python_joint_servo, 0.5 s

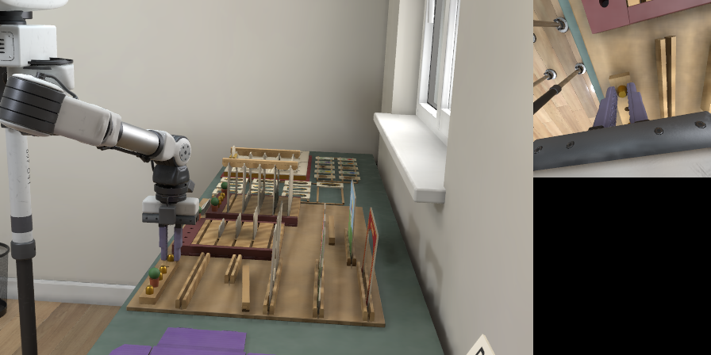R joints 76 100 -107 143 -98 72 -23, 525 -42 38, 0 -1 -100, 100 0 0, 16. Torso joints 607. Base. Camera 816 -1447 526, -6 97 -22, 100 7 3
arm.servo_j([1.332, 1.748, -1.875, 2.496, -1.713, 1.252, -0.407])
arm.gripper.move(0.016)
torso.move(0.607)
base.move(0.000, 0.000, 0.000)

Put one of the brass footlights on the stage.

arm.servo_j([1.337, 1.779, -1.805, 2.510, -1.641, 1.271, -0.409])
arm.gripper.move(0.000)
